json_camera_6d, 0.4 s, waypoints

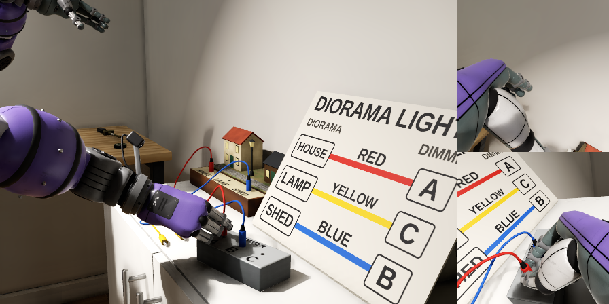R -14 124 805, 58 45 68, 70 15 -70, 0, tips 16 36 125, 21 57 127, 6 45 63, -11 43 56. L -351 -334 1256, 78 62 -3, -30 33 -89, 96, tips 15 12 123, 21 -106 124, 4 -106 125, -13 -107 122. Base. Camera 1159, 0 -98 -22
{"right": {"position": [-0.014, 0.124, 0.805], "rotation": [0.412, -0.882, 0.229, 0.702, 0.146, -0.697], "gripper": 0.000, "thumb": [0.016, 0.036, 0.125], "index": [0.021, 0.057, 0.127], "middle": [0.006, 0.045, 0.063], "ring": [-0.011, 0.043, 0.056]}, "left": {"position": [-0.351, -0.334, 1.256], "rotation": [0.546, -0.709, -0.447, -0.303, 0.331, -0.894], "gripper": 0.096, "thumb": [0.015, 0.012, 0.123], "index": [0.021, -0.106, 0.124], "middle": [0.004, -0.106, 0.125], "ring": [-0.013, -0.107, 0.122]}, "base": [0.000, 0.000, 0.000]}

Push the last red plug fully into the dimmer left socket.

{"right": {"position": [-0.012, 0.125, 0.805], "rotation": [0.411, -0.880, 0.239, 0.701, 0.138, -0.700], "gripper": 0.000, "thumb": [0.018, 0.061, 0.115], "index": [0.021, 0.031, 0.114], "middle": [0.006, 0.045, 0.063], "ring": [-0.011, 0.043, 0.056]}, "left": {"position": [-0.351, -0.334, 1.256], "rotation": [0.546, -0.708, -0.447, -0.303, 0.331, -0.894], "gripper": 0.096, "thumb": [0.015, 0.012, 0.123], "index": [0.021, -0.106, 0.124], "middle": [0.004, -0.106, 0.125], "ring": [-0.013, -0.107, 0.122]}, "base": [0.000, 0.000, 0.000]}
